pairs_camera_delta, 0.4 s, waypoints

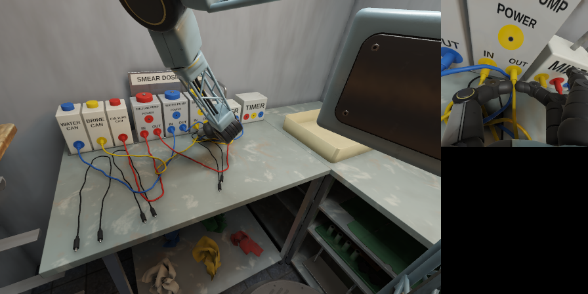R -54 -100 1002, -29 -13 95, 88 -43 21, 2, tips 0 -15 158, 30 108 169, 0 10 161, -30 113 166. Camera 1332, 7 -82 -56

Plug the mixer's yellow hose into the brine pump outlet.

position x=+0 y=-2 z=-1 rotation rx=-0.1 ry=+0.3 rz=+0.8 grip=+21 thumb thumb_x=+0 thumb_y=-8 thumb_z=+0 index index_x=+0 index_y=+17 index_z=-13 middle middle_x=+0 middle_y=+11 middle_z=-1 ring ring_x=+0 ring_y=+12 ring_z=-9
